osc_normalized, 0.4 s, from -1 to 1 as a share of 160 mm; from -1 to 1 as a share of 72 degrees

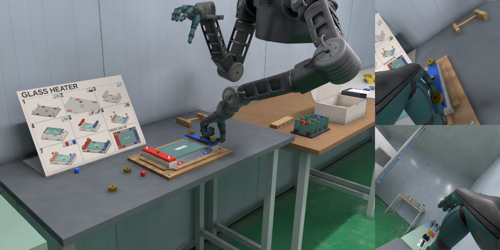R 419 41 449, 46 54 -70, 44 54 71, 96, tips 15 -12 123, 21 106 124, 4 106 125, -13 107 122. L 347 172 47, -1 0 -100, -62 79 1, 13, tips 18 -27 106, 18 -67 108, 6 -45 64, -11 -43 56. Base. Camera 746 1420 546, -22 -92 -31, -97 24 0

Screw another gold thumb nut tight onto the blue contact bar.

[0.000, 0.000, 0.000, 0.000, 0.000, 0.000, -1.00, 0.000, 0.000, 0.000, 0.000, 0.000, 0.000, 0.000, 0.000, 0.000, 0.000, 0.000, 0.000, -0.003, 0.003, -0.002, 0.000, -0.010, 0.540, 0.72, 0.000, 0.000, 0.000, 0.000, 0.000, 0.000, 0.000, 0.000, 0.000, 0.000, 0.000, 0.000, 0.000, 0.000, 0.000]
